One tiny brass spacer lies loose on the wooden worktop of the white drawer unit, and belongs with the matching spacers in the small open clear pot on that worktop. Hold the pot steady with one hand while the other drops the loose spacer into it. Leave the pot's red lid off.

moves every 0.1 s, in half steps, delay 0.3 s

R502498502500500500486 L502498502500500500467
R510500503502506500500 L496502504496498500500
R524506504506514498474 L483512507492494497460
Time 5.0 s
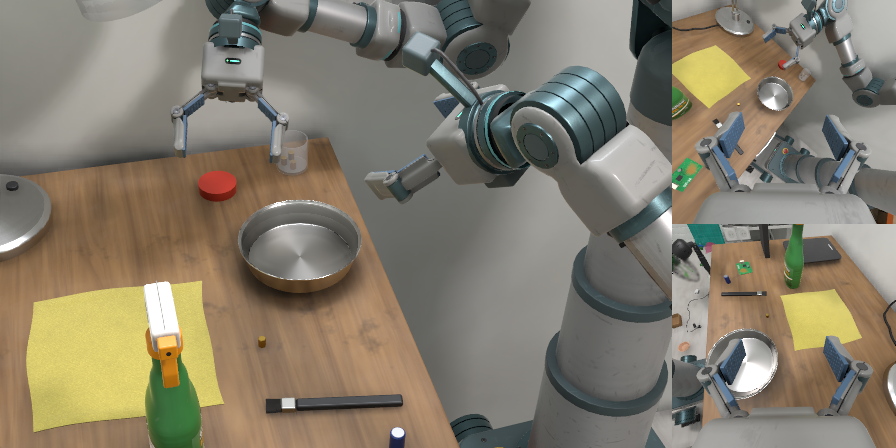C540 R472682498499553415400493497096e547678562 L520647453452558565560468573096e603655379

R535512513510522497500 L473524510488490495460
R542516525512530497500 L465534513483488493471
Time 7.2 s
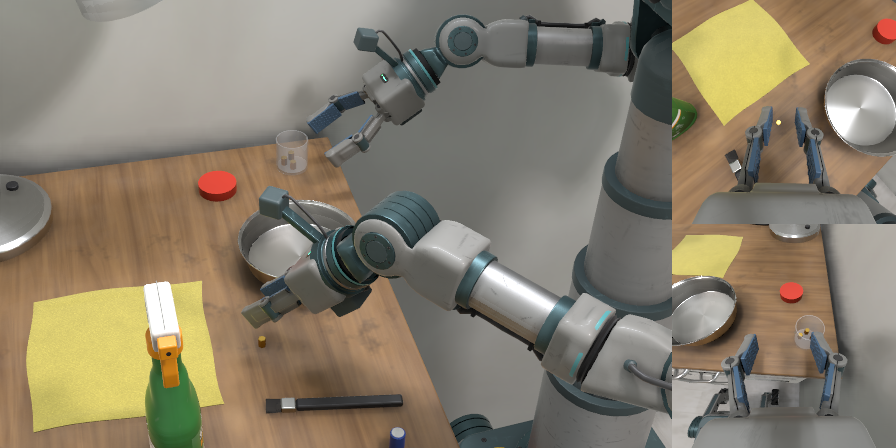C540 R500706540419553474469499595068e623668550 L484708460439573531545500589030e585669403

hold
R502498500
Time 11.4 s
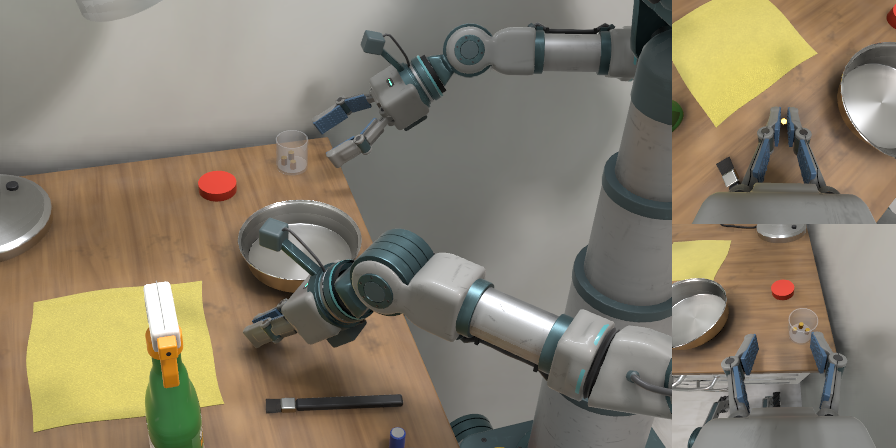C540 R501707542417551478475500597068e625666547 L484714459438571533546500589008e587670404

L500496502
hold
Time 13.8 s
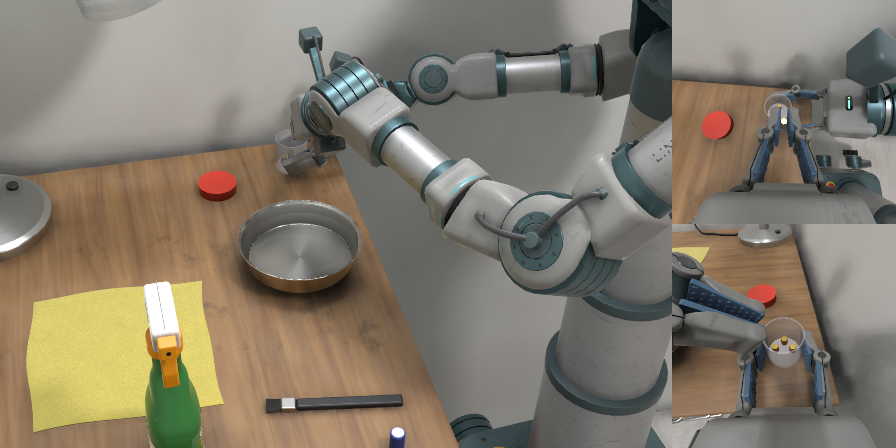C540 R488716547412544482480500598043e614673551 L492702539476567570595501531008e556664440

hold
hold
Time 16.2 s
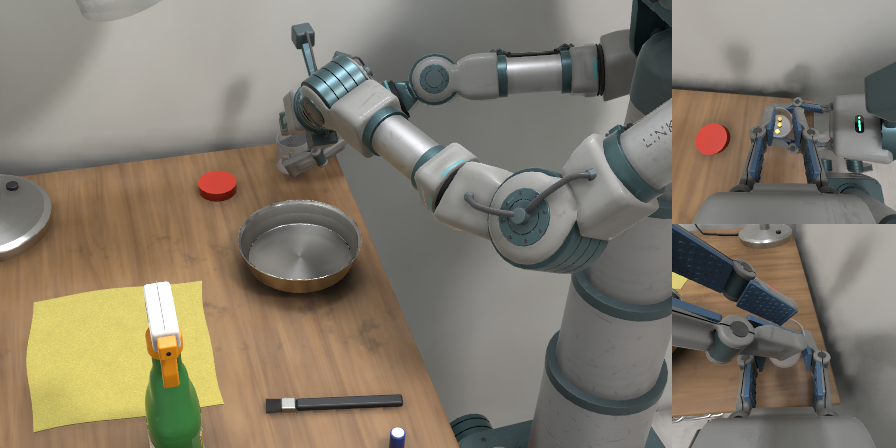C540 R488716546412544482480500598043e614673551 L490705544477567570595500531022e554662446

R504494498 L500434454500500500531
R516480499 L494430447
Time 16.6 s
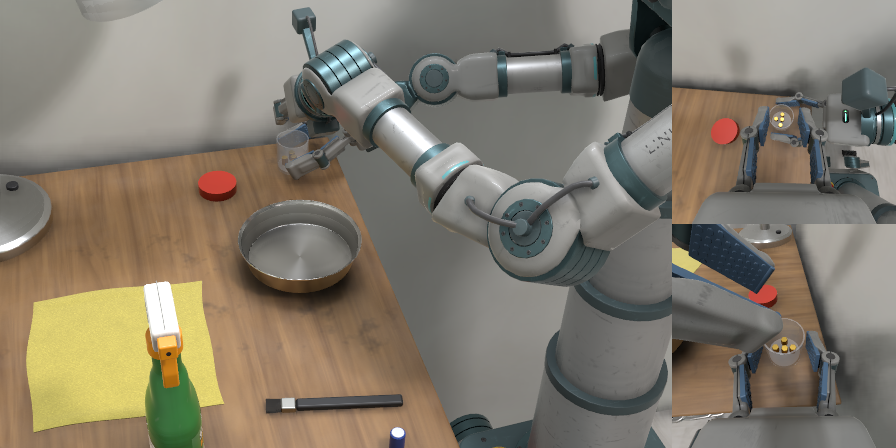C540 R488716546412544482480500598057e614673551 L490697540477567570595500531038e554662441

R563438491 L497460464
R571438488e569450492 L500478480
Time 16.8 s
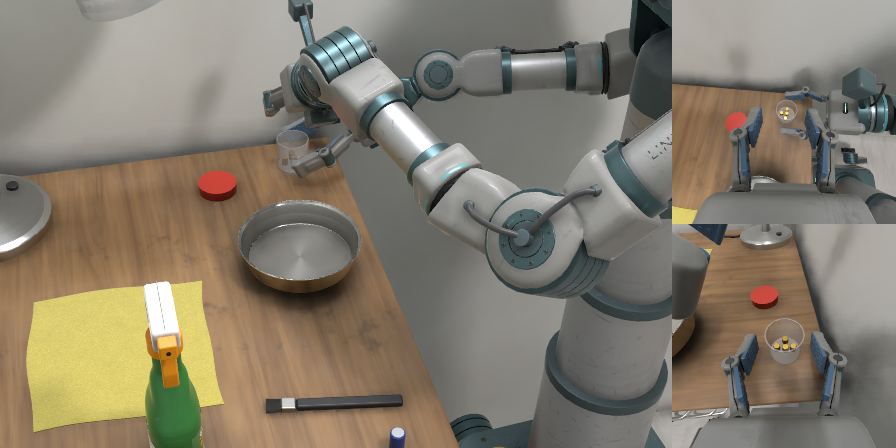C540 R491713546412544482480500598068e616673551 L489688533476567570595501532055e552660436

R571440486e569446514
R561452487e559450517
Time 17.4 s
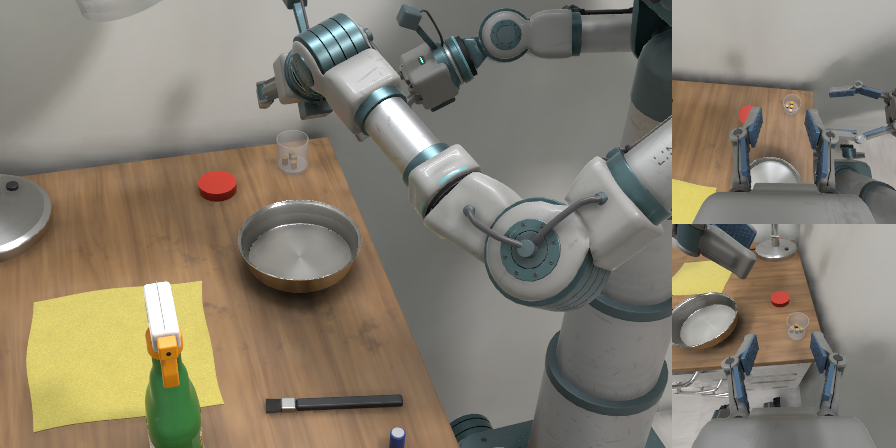C540 R510696543412545482480500598068e635658548 L488681527477567570595500531055e551658429

hold
hold
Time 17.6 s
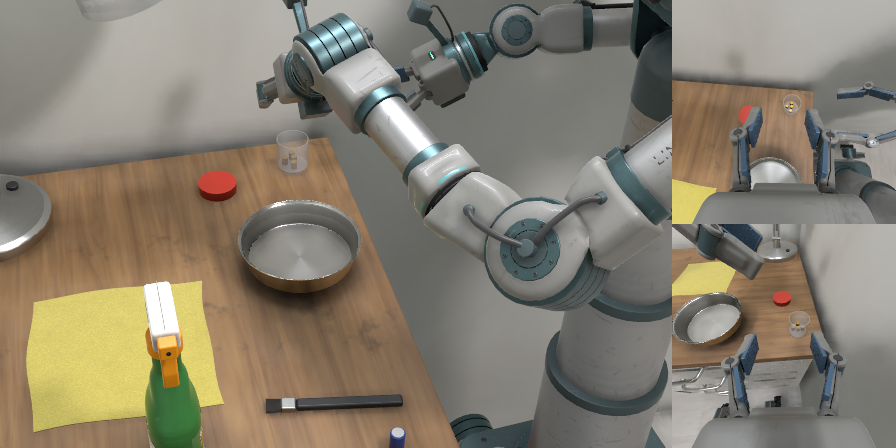C540 R512695543412544482480500598068e638655548 L488681527477567570595500531055e551658429

hold
hold
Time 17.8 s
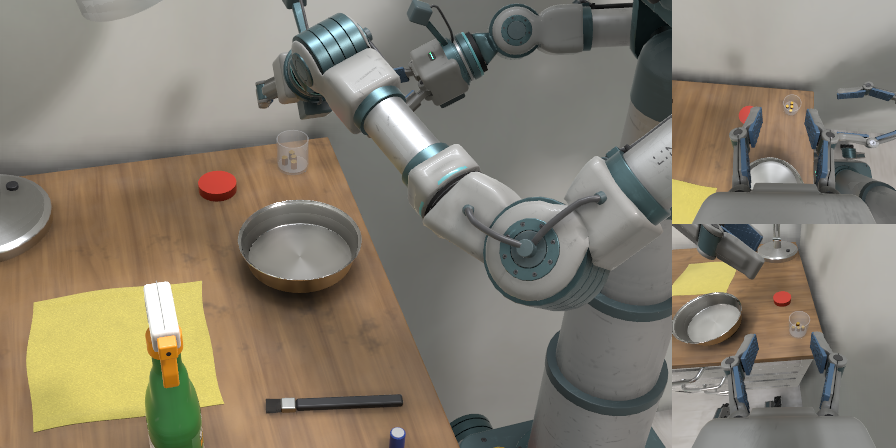C540 R512695543412544482480500598068e638655549 L488681527477567570595500531055e551658429

hold
hold
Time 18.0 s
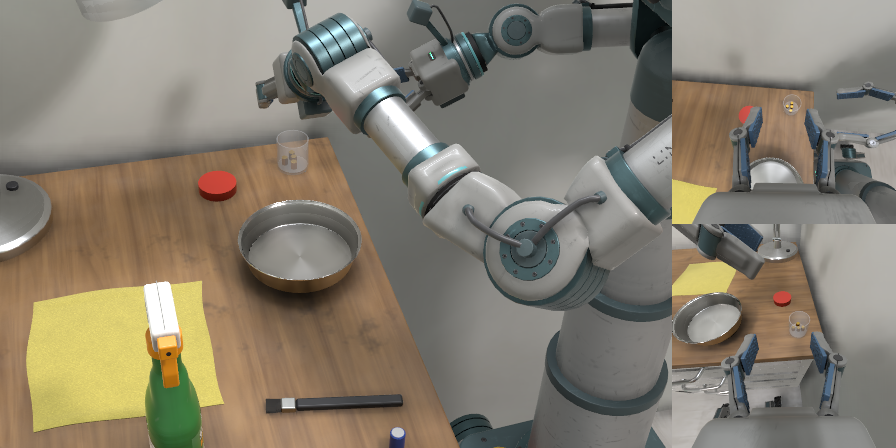C540 R512695543412544482480500598068e638655549 L488681527477567570595500531055e551658429

hold
hold
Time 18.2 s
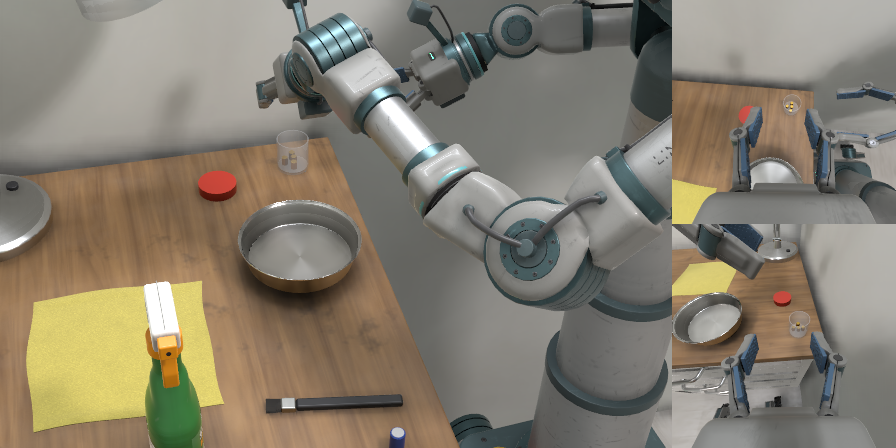C540 R512695543412544482480500598068e638655549 L488681527477567570595500531055e551658429

hold
hold
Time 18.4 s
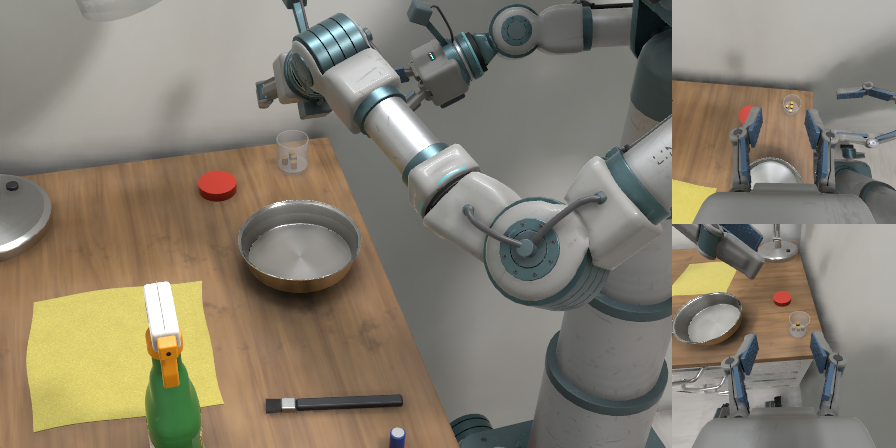C540 R512695543412544482480500598068e638655549 L488681527477567570595500531055e551658429

hold
hold
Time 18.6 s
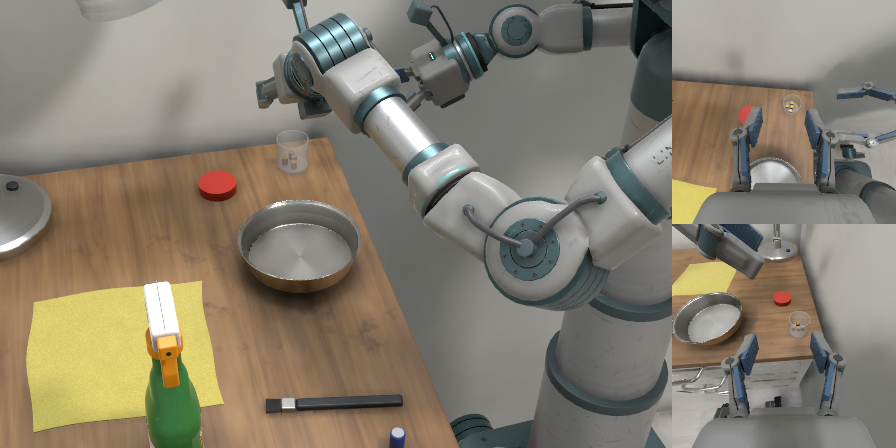C540 R512695543412544482480500598068e638655549 L488681527477567570595500531055e551658429

done
